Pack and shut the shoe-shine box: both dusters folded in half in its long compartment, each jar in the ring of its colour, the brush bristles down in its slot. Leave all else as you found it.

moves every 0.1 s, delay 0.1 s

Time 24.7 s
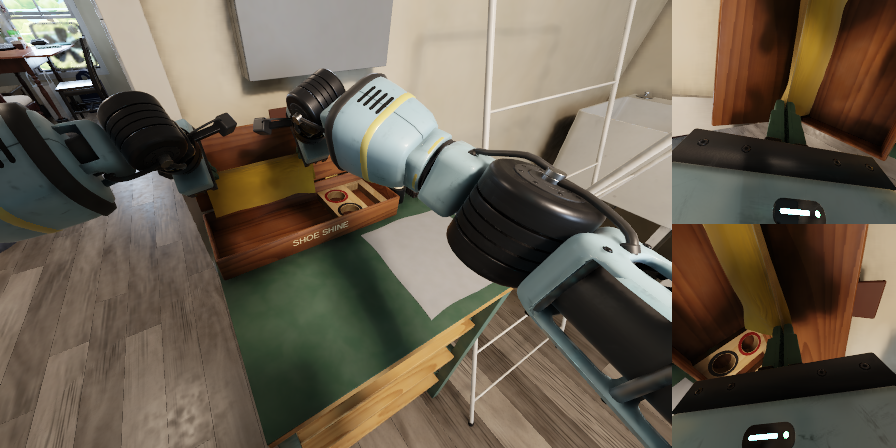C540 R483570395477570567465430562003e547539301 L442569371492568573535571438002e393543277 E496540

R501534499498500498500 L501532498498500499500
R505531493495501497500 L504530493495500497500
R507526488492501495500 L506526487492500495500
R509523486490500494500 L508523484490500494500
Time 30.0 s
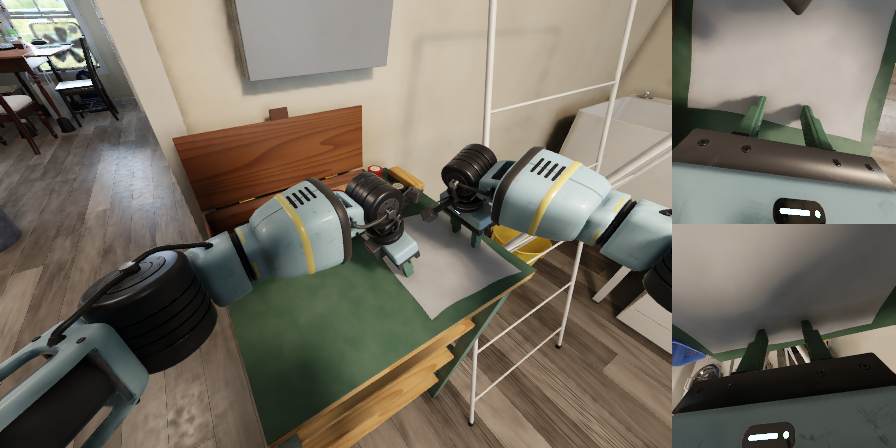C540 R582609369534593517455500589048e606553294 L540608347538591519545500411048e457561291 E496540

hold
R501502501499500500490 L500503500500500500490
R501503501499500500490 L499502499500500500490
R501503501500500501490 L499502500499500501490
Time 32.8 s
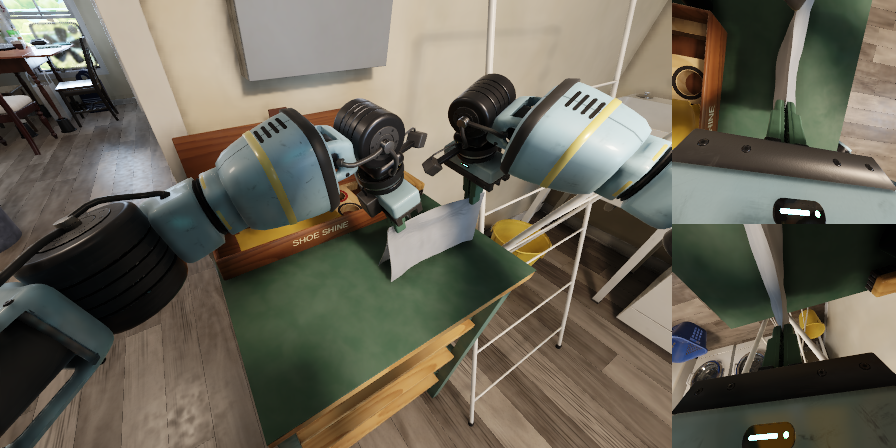C540 R572578369530593521455495589003e602539296 L531578346535591523545506411003e447545294 E496540

R447477500506499505500 L449477498506499504500
R446481499506499504500 L447480498507499505500
R446481499507499505500 L447481498507499505500
R447481500507498505500 L447481498506499505500
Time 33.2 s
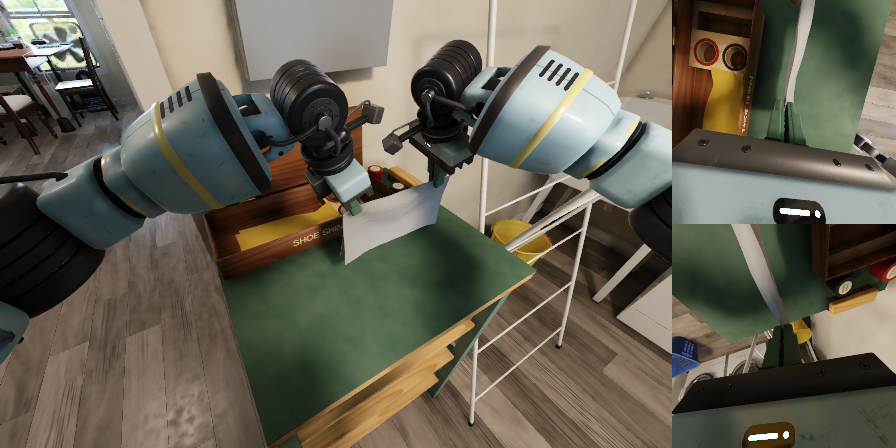C540 R549569368523592531454483587003e591535300 L508568345528590534546518413003e427541292 E496540

R447483502507498505500 L447483500507499505500
R446485506508499506500 L447485503508499506500
R447489511510499507500 L448490508509499506500
R449494516511499507500 L450494514510499507500
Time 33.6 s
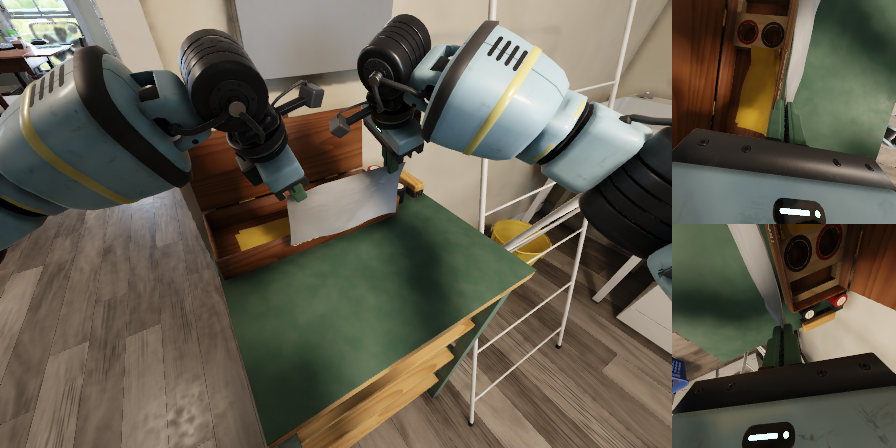C540 R525562371514589542455468583003e577532302 L484561347520587545545533417003e409539286 E496540

R451499521511499507500 L452499520511499507500
R454503526512499507500 L454502525512499507500
R456505529513499508500 L455505527512499508500
R456506530513498508500 L456506528512499508500
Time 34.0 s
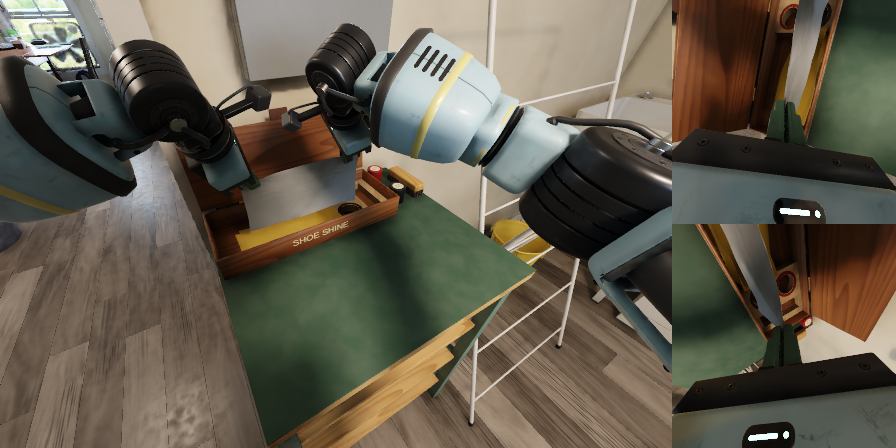C540 R507562380506583556458452577003e565533303 L466562355511580559542549424003e400539282 E496540

R457507529513498507500 L457507528512499508500
R459507528513499507500 L458506527512499507500
R467505523510499506500 L467504521510499506500
R477504516507499504500 L478504514507499504500
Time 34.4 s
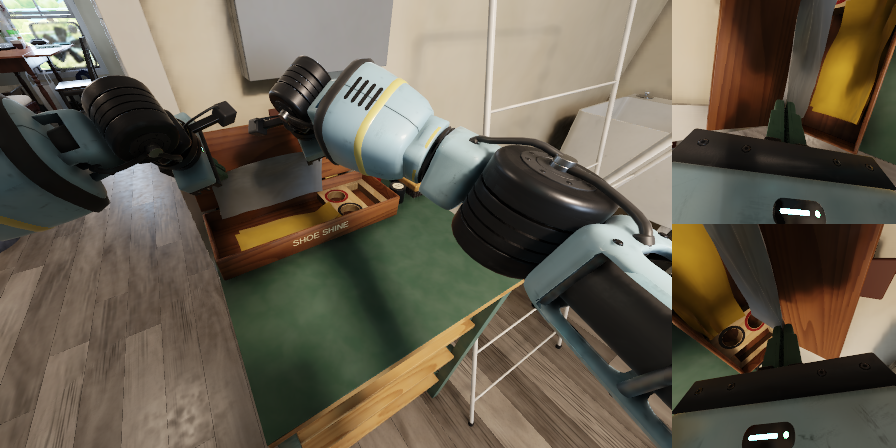C540 R487565392495571571463433565003e544537299 L446565368501568573536568436003e391544276 E496540

R489502509505500503500 L489501507504500502500
R497501504 L496500503
hold
L500500500
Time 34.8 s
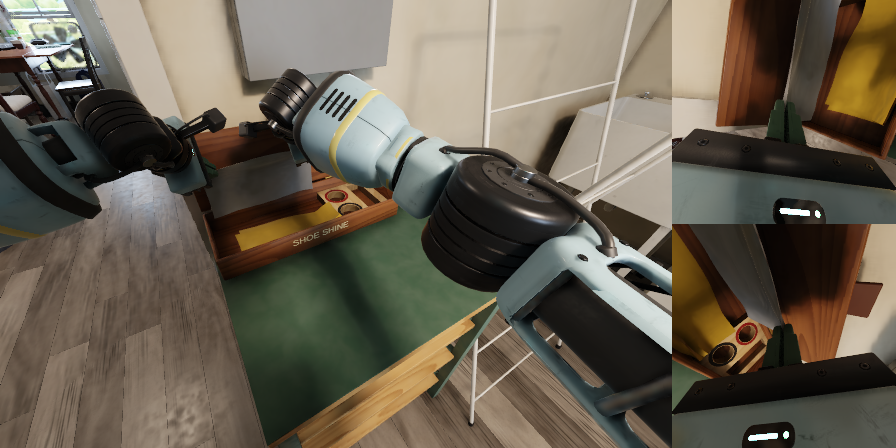C540 R483566395493567574465429562003e539537298 L443565370500566575535570438003e390544275 E496540

hold
hold
hold
hold
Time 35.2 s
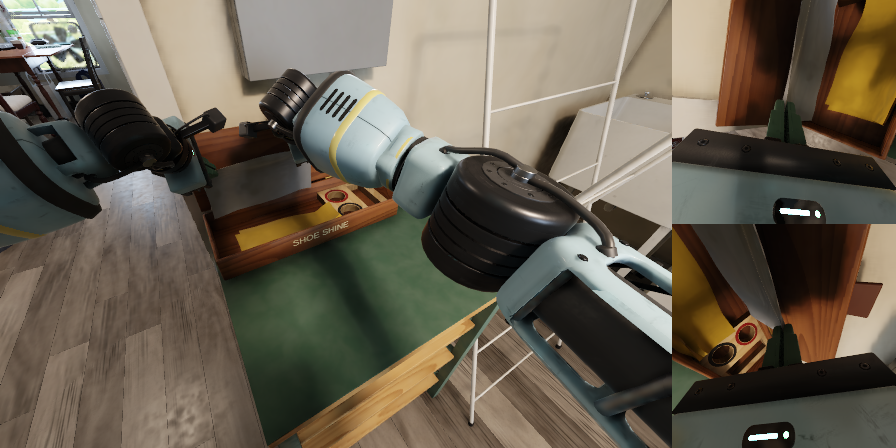C540 R483566395493567574465429562003e539537298 L443565370500566575535570438003e390544275 E496540

hold
hold
hold
R500502501 L500502500
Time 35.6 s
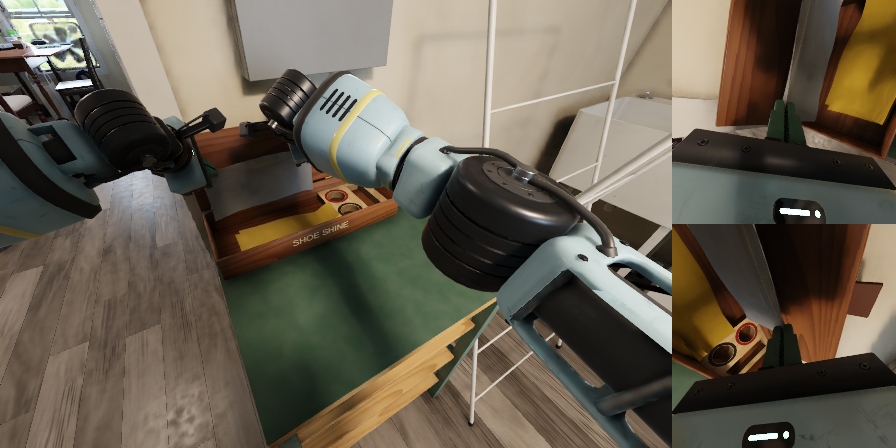C540 R483566395493567574465429562003e539537298 L443565370500566575535570438003e390544275 E496540

R500512501 L500512500
R499524501 L499524501
R501531500499500499500 L500531500499500500500
R502532497497500498500 L502532497497500499500e499511498
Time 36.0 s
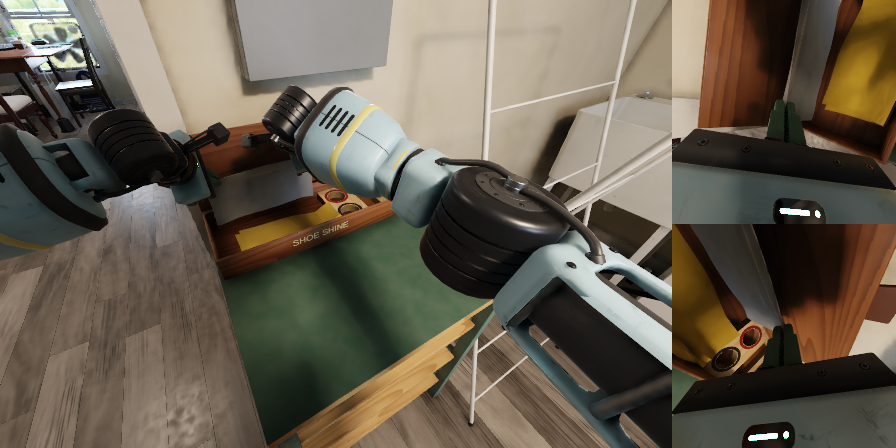C540 R483573395494568573465430562003e539540298 L443572371500566575535570438003e390547274 E496540

R505529491494500496500 L505528491494500496500e498506498
R507525486491500495500 L507525486492500494500
R509523484490500494500 L508522484490500494500
R510521484489500494500 L509522483489500494500
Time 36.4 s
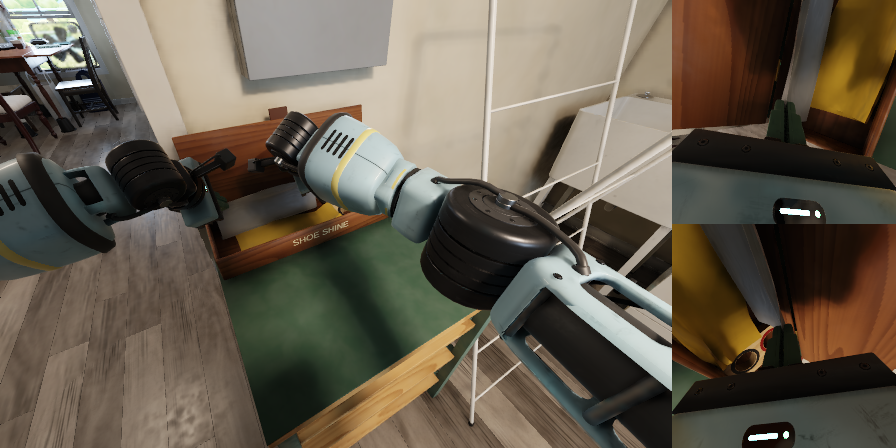C540 R486586390499576565460441570003e541546299 L446585365505574567540559430003e389551273 E496540

R510522484489500494500 L510522484489500494500
R510522484489500494500 L510522484489500494500
R510523484489500494500 L509522484489500494500
R509522484489500494500 L509522483489500494500
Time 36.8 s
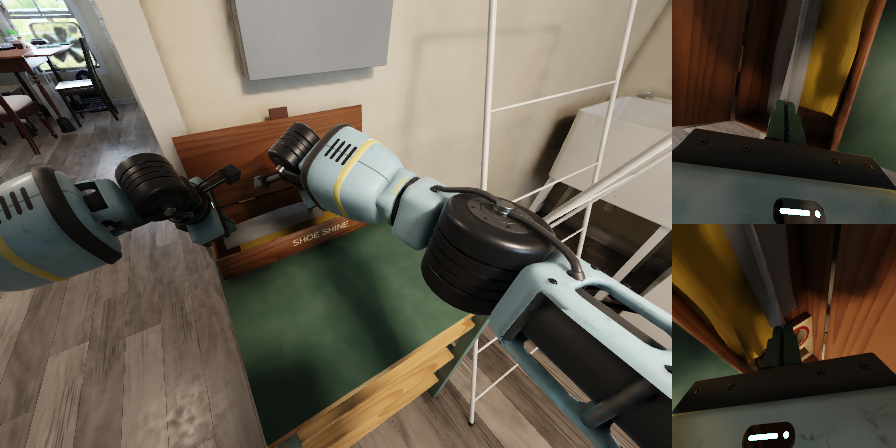C540 R491596383506586551455457578003e541548298 L450595358513584553545543422003e389555273 E496540

R508518486491500494500 L508519486491500495500
R506515488493501496512 L506515489493500496512
R504509493495500498500 L504509493495500498500
R502504497 L502504497498500499500
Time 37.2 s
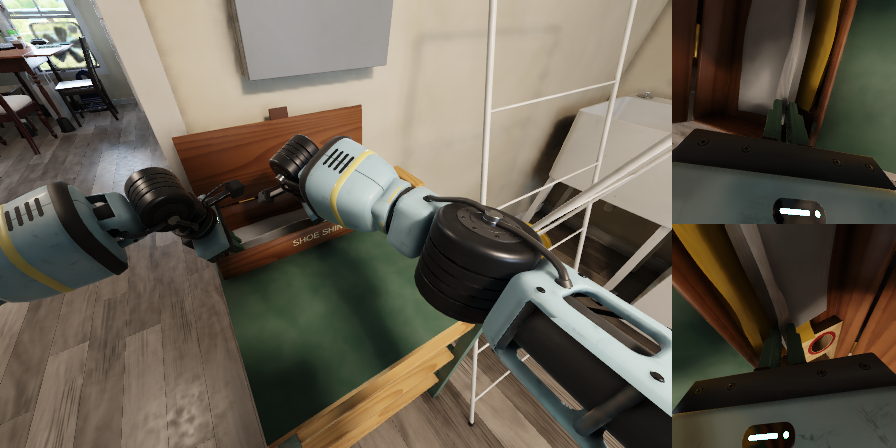C540 R493602378512590542453468582014e539550298 L453601353518588544547532418014e389557273 E496540

hold
hold
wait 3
R501485498 L501485498
R503469494 L502470495
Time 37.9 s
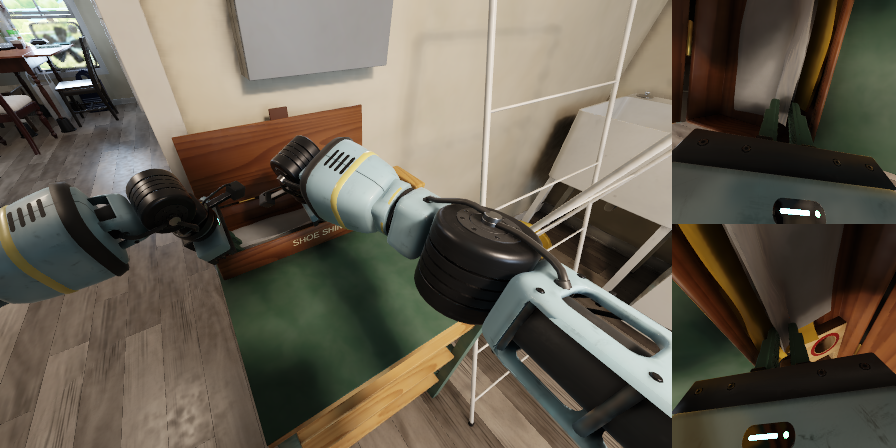C540 R494602377512591541452469582015e540549298 L453601352518588543547531417015e389557273 E496540

R510461488499501500500 L501461489499499500500
R516463481497501500500 L497463485497499501500
R524473474496500501500e547494509 L491474481495499502500
R531485469495500502500e554503507 L487486478494499502500
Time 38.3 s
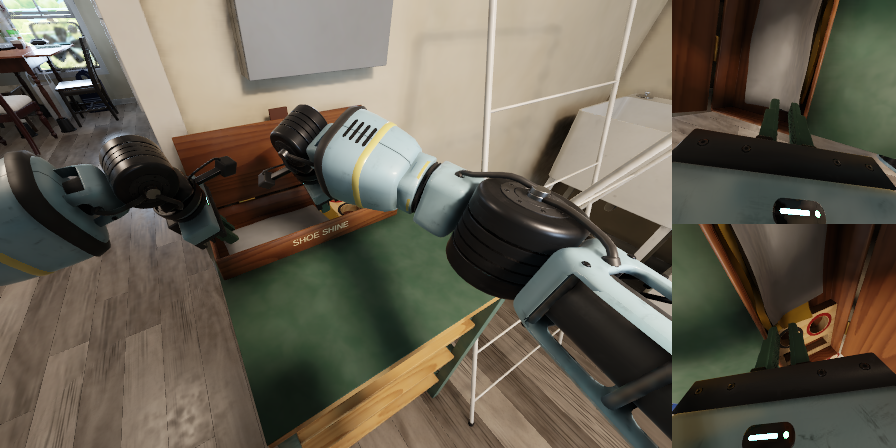C540 R497588372512591539453470583015e550544301 L453587348517589542548530417015e388551273 E496540

R537490465494500502500e554505504 L483492475494499502500
R540490460493500502500e554505500 L481492472493498502500
R543490457492500502500e555498496 L479492469492498502500
R544492457492501502500e556488491 L479493469491498502500
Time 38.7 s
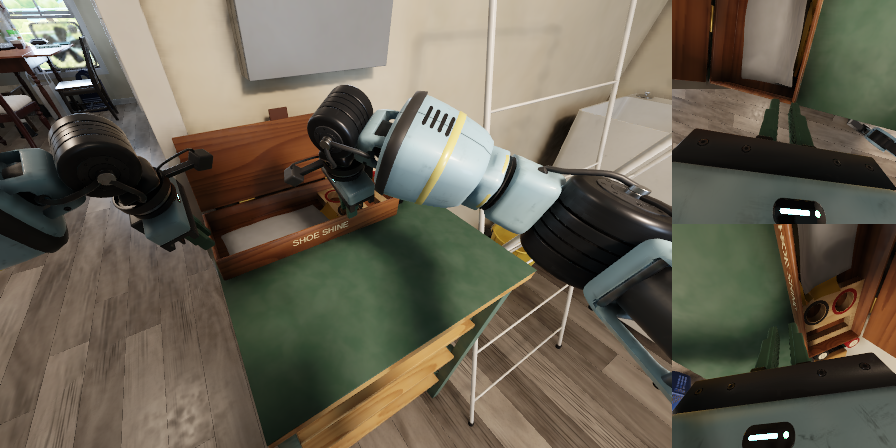C540 R515581355509595531453476585015e581545302 L444582335513594532549522416015e381547266 E496540

R544494457492501502540e554485487 L479495469491498503540
R543496456491500502540e552486483 L479496469492498503540
R544497455491500502540e551489479 L478498469492498503538
R544497455492500502528e548494476 L478499469492498503500
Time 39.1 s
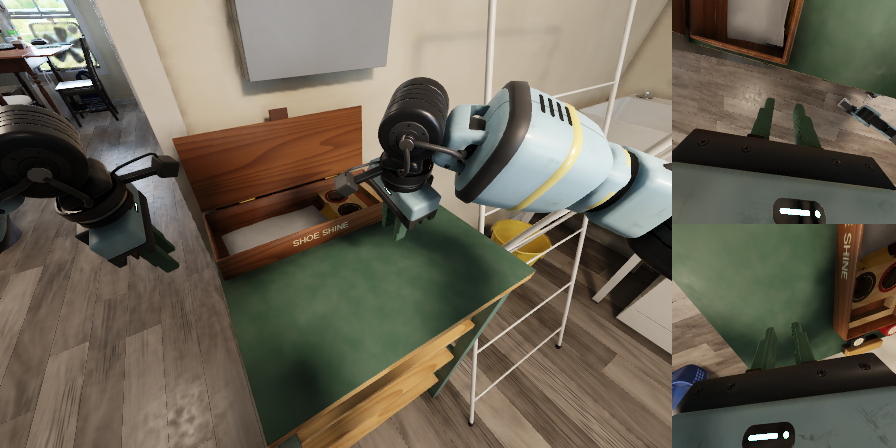C540 R532579338506597522454484587030e599540298 L436580323509597523551515415035e376545260 E496540

R543497456492501502500 L479499469492498503500
R543497456491501502500 L479498469491498503500
R543497457491500502500 L479498470492498503500
R543498458492500502500 L479499471492498503500
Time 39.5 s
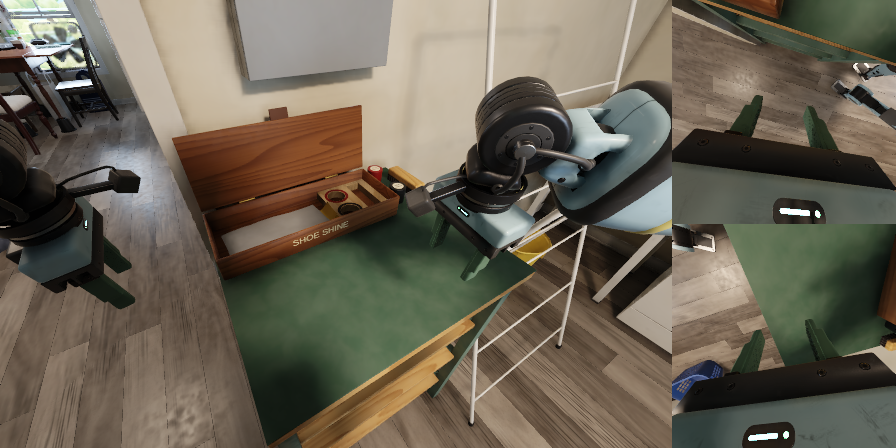C540 R551577319503599511455492589058e620539286 L426579310504599511553507415058e370544252 E496540

R537498463493500502500 L482499474493498502500
R527498472495500501500 L487499481495499502500
R516499483496501501500 L492500488497499501500
R507500493 L496500496e498495495
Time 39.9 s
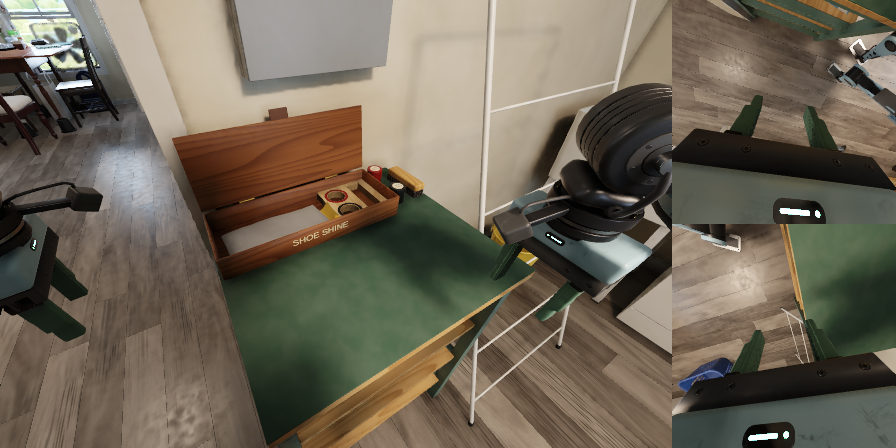C540 R567575303500600502455499589058e635540271 L419578298500600501555501416058e366543244 E496540

R501501499499500500500 L499500500499500500500e500497500
Le501500502
R500500501
L500500500
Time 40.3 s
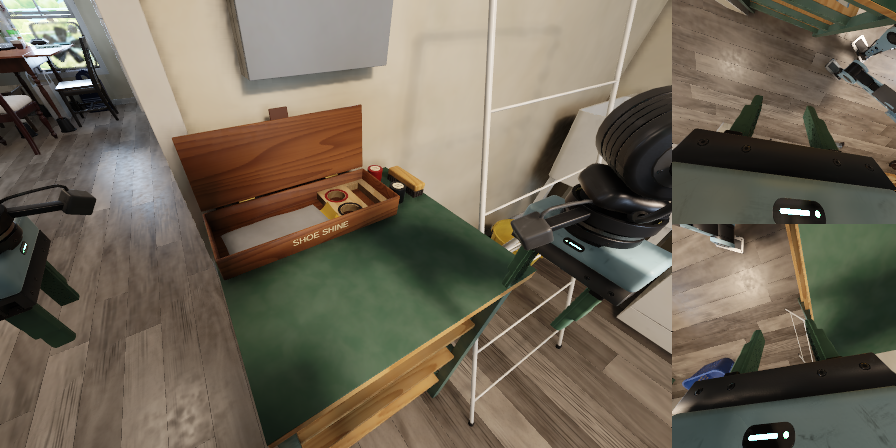C540 R569575302500600500456500590058e636540269 L418578297500600500555500416058e366542243 E496540

hold
B499499499
B492495490
B479488475
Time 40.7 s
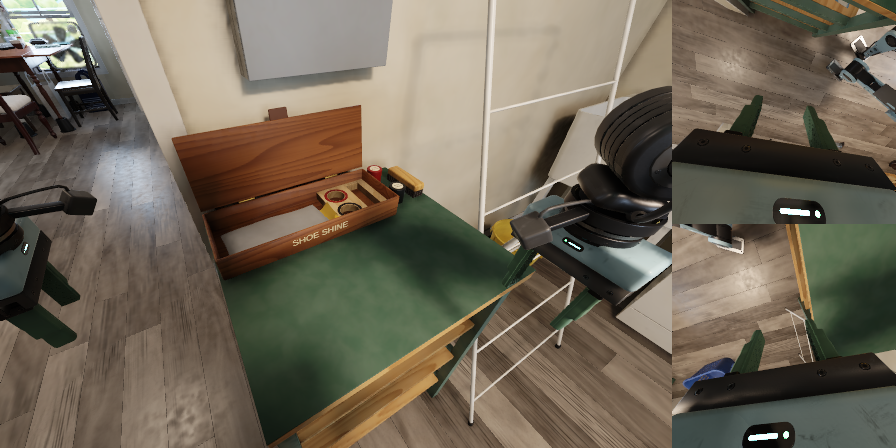C540 R569575302500600500456500590058e636540269 L418579297500600500555499416058e366542243 E496540

B466481461
L503497496 B459478454
B460478455
B470483465
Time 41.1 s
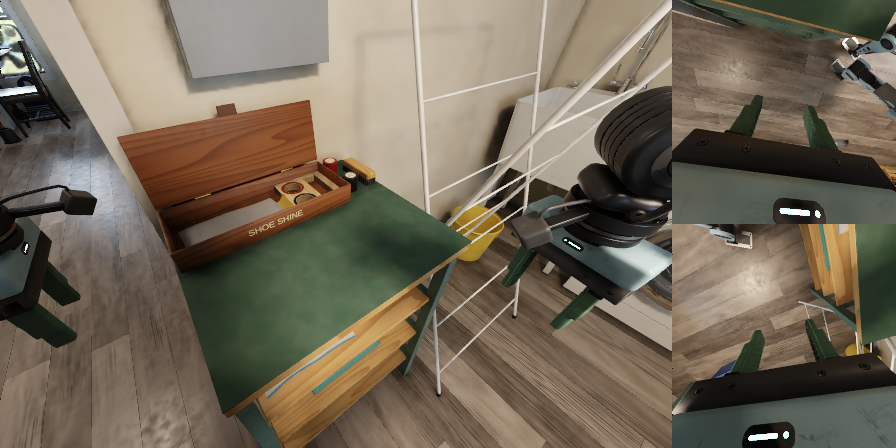C540 R569576302500600500456500590058e633540274 L418578297500600500555500416058e363543243 E496540

B484491481
B499497493
B512497495
B522492490
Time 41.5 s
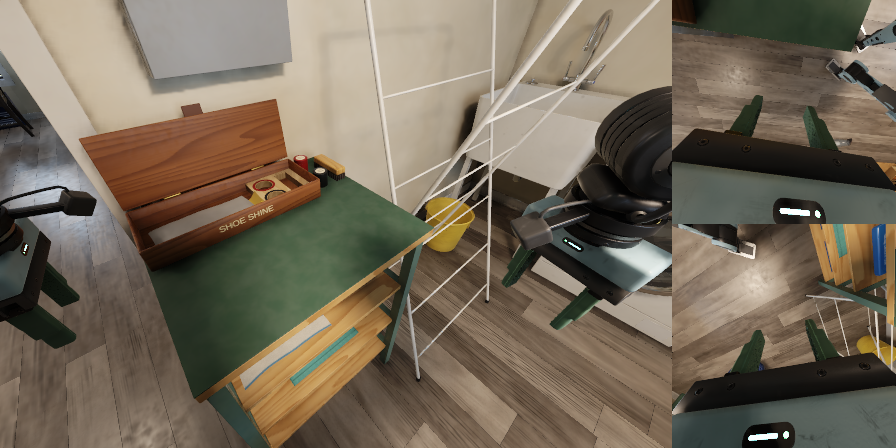C540 R569575302500600500456500590058e636541269 L418578297500600500555500417058e366543243 E496540

B530485483
B538480478
B545476473
B551473469
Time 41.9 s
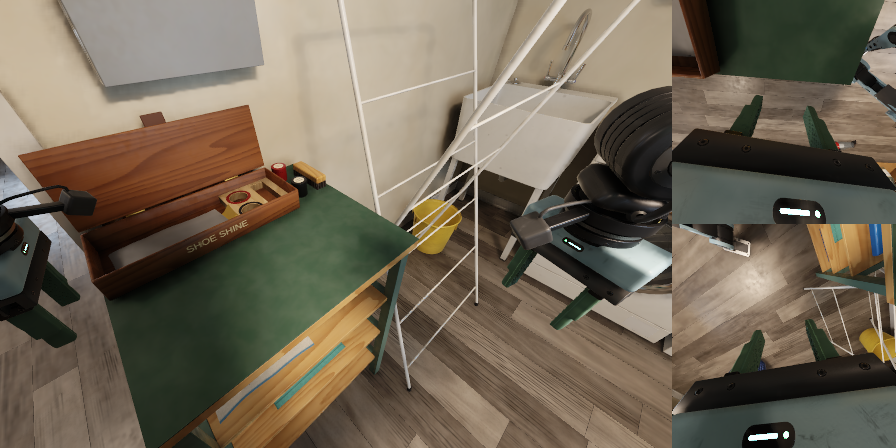C540 R569575302500600500456500590058e634541268 L418578297500600500555500416058e364543239 E496540

B554471467
B557470466
B558469465
B557470466
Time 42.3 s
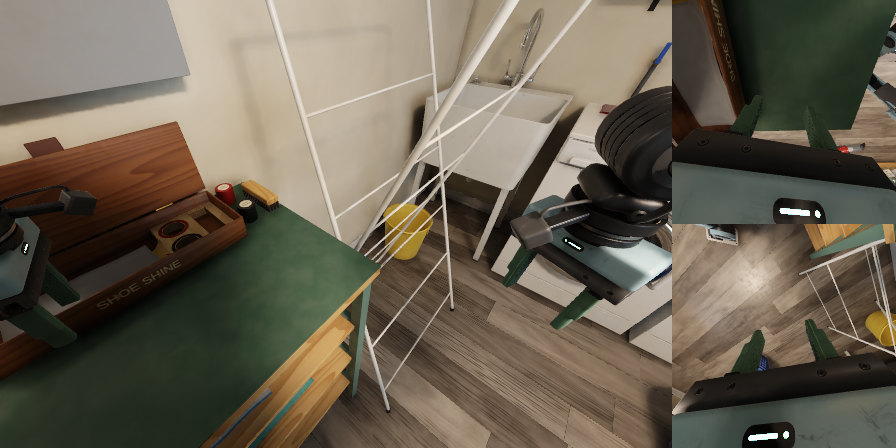C540 R569575302500600500456500590058e634540267 L418578297500600500555500416058e364543238 E496540

B554472468
B549474470
B543477473
B537481478
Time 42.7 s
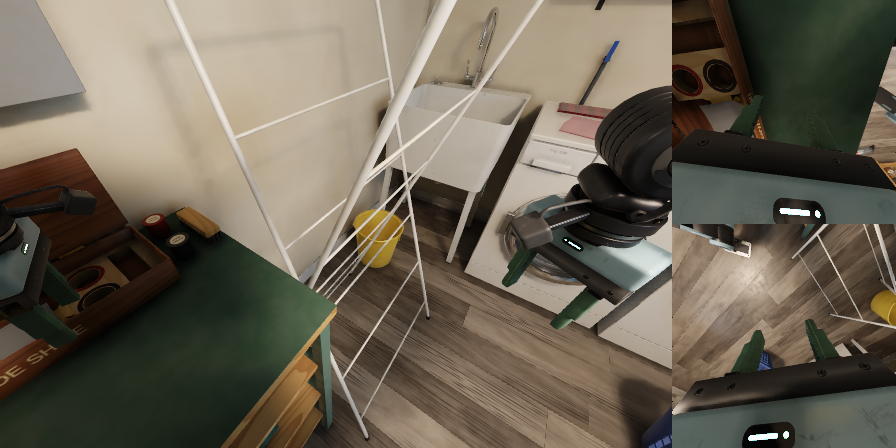C540 R569575302500600500456500590058e634540267 L418579297500600499555499416058e364543239 E496540

B529486483
B519490488
B509495494
hold
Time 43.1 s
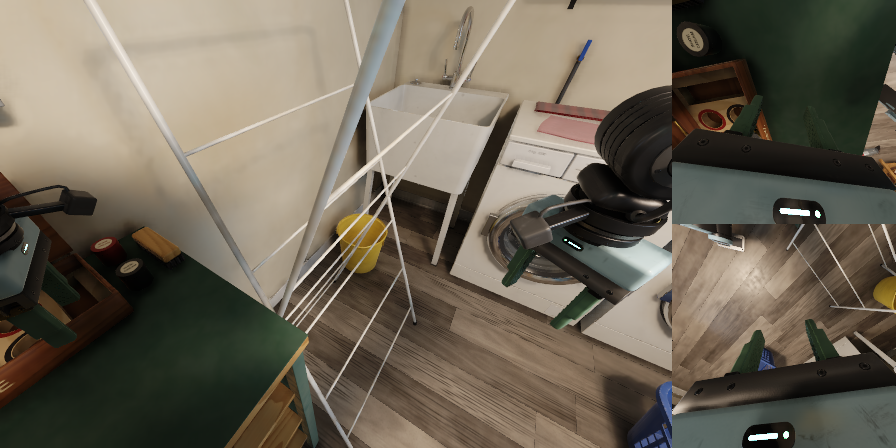C540 R569576302500600499456501590058e636540268 L418579297500600499555499417058e366542241 E496540

hold
hold
hold
hold
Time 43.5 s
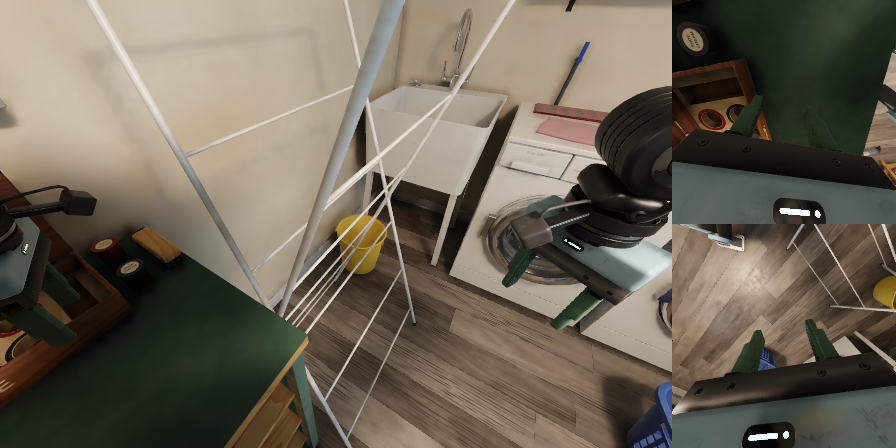C540 R569575302500600500456500590058e636540269 L418578297500600500555500416058e366543243 E496540

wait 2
E503500
E518499
E546497
E579495
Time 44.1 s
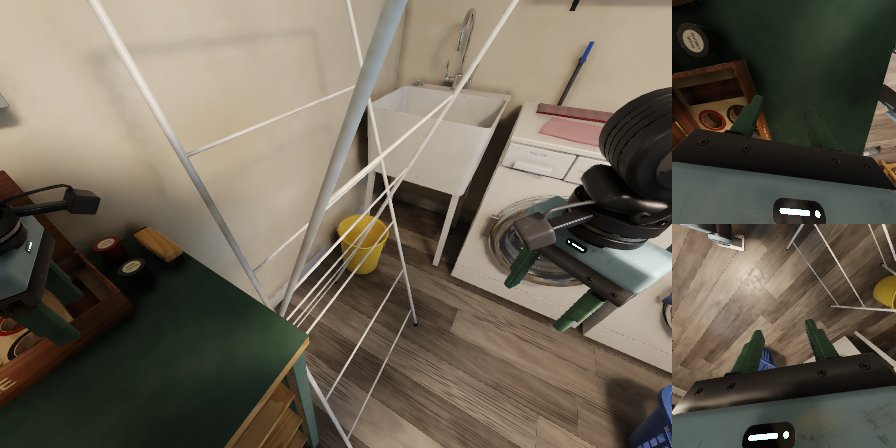C540 R571575299500600500459500591058e637540264 L421579301500600500552500414058e367543248 E498540

E610494
E633493
E644492
E642492
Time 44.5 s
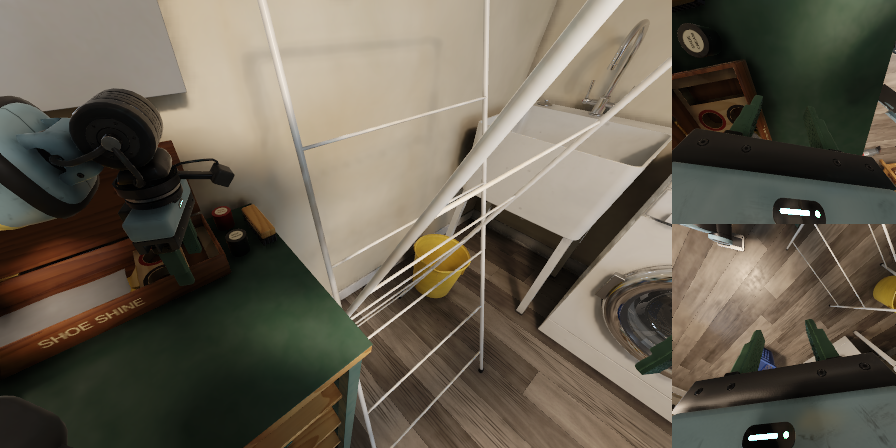C538 R593576267500600500498500600058e640541209 L454579327500600500514500401058e384543300 E521539

E629493
E604494
E570496
hold
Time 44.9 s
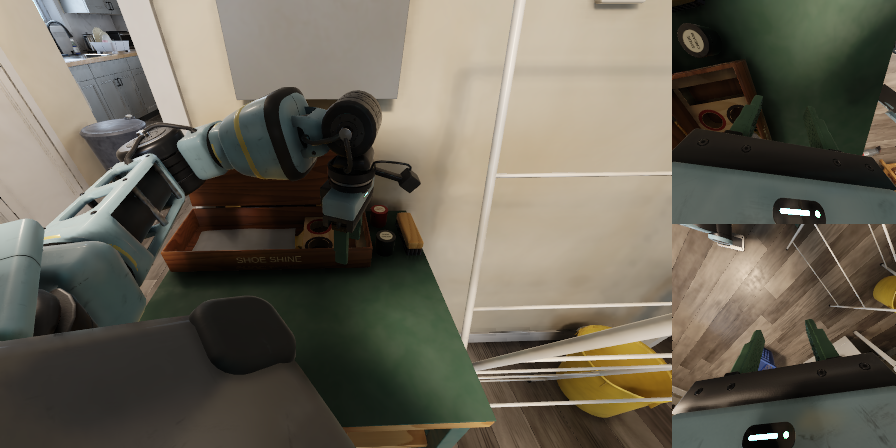C537 R599577213500600500553500585058e606542138 L516580339500600500458500409058e443544354 E554537

hold
hold
hold
hold
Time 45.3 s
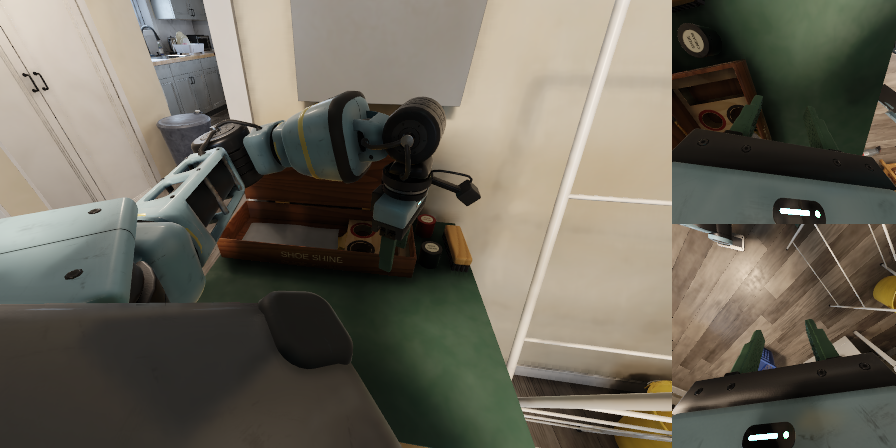C536 R596577200500600500564500577058e594542126 L530580336500600500446500416058e459544361 E561536

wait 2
L509503509500501500500
L519506519500502500500
L527509526500503500500
L533511532500503500500
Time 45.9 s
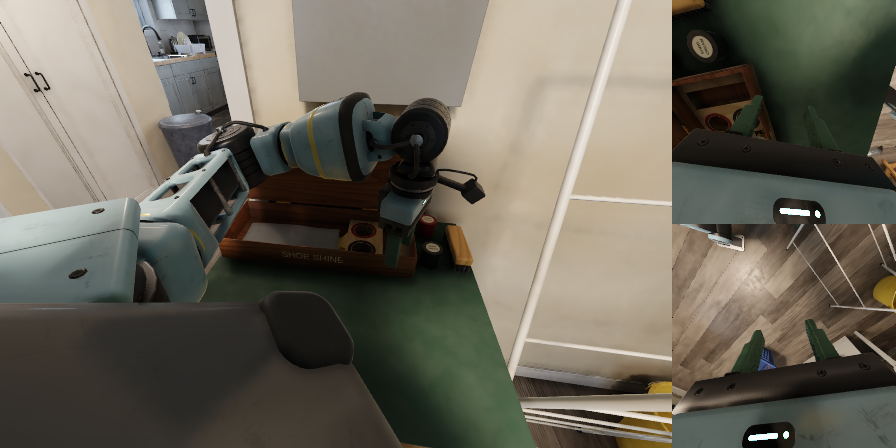C536 R596577200500600500564500577058e594542126 L535581342500600499445499417058e464545361 E561536

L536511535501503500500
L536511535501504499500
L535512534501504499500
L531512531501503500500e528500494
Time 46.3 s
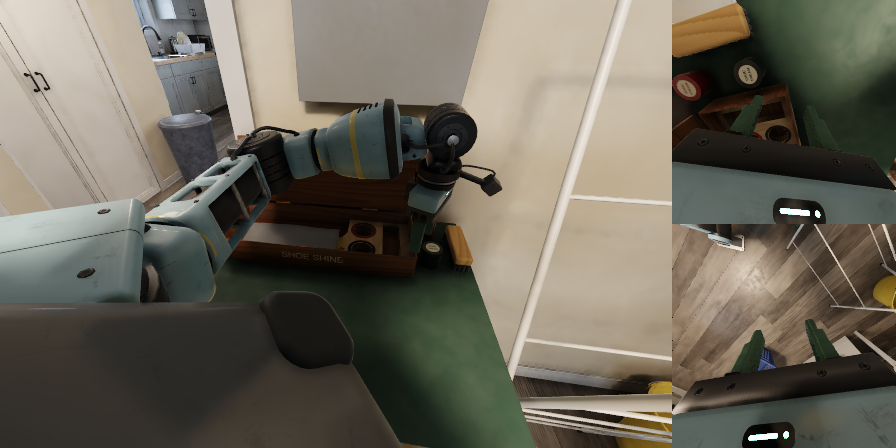C536 R596577200500600500564500577058e594542126 L551586357500600499440499420058e477547360 E561536

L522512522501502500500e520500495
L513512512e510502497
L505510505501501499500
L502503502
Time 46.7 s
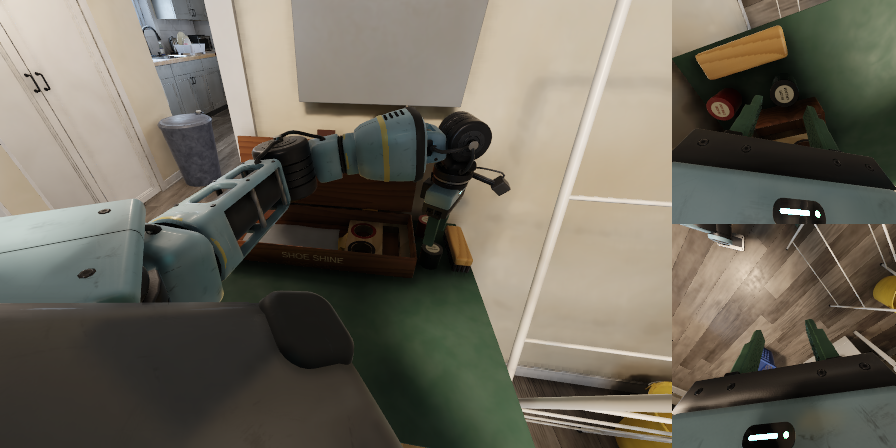C536 R596577200500600500564500577058e594542126 L559592365499600500438500421058e483548358 E561536

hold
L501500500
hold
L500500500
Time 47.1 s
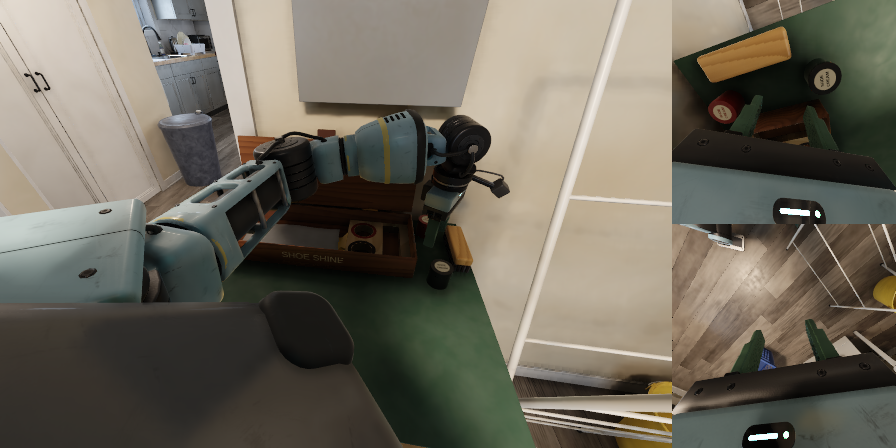C536 R596577200500600500564500577058e594542126 L560593365500600500438500422058e483548358 E561536

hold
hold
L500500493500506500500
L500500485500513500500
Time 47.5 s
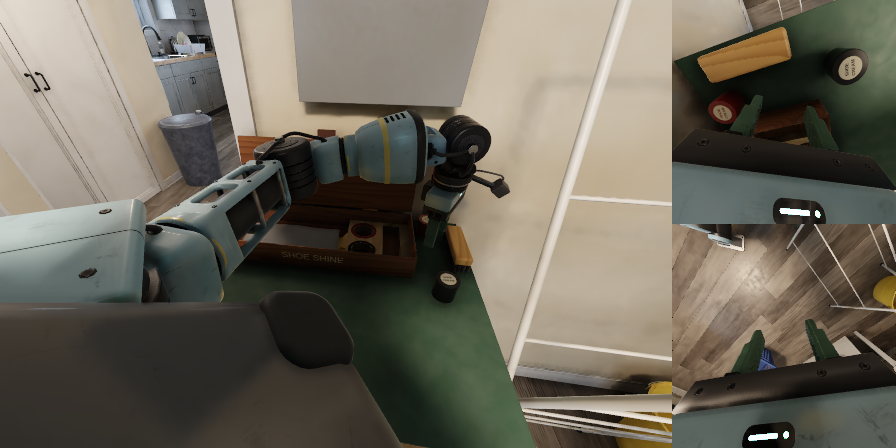C536 R596577200500600500564500577058e594542126 L560593365500600500438500422058e483548358 E561536

L500501480500519500500
L501501478500521500500
L501501478499521500500
L501500480499519501500
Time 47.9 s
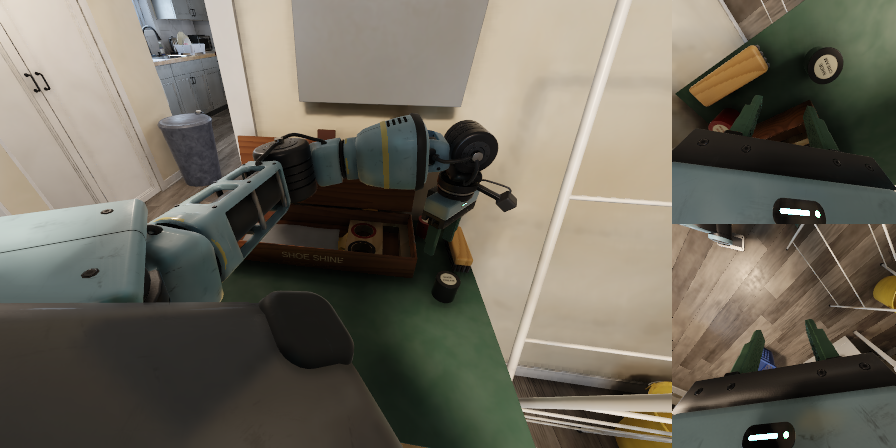C536 R596577200500600500564500577058e594542126 L560593357500600501420501440058e483549358 E561536

L500500484500515500500
L500500487500511500500
L500501493500506500500
L500501497500503500500
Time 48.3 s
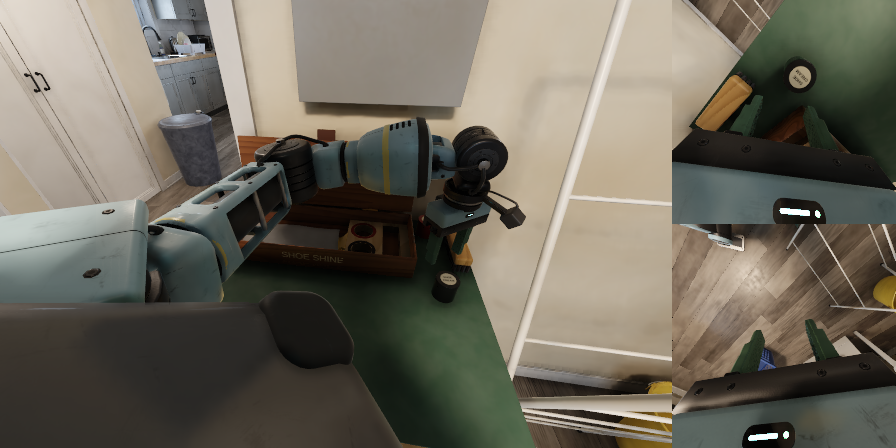C536 R596577200500600500564500577058e594542126 L560593350500600500408500461058e484549358 E561536

hold
L500500500
hold
hold
L501500491500505500500
